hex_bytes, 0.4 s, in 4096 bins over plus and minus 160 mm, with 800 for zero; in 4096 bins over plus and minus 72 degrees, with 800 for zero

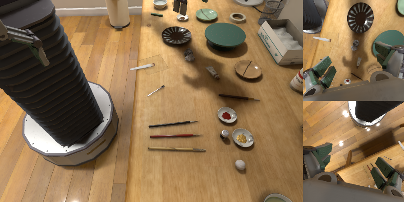R -286 260 264, 0 100 0, 72 0 70, 112. L 130 341 672, 0 100 0, 72 0 70, 112. Camera 562, -3 80 59, 100 3 0

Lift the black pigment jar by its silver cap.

7AC89085B7BD83A8495BA6FA7528308017D58015B7
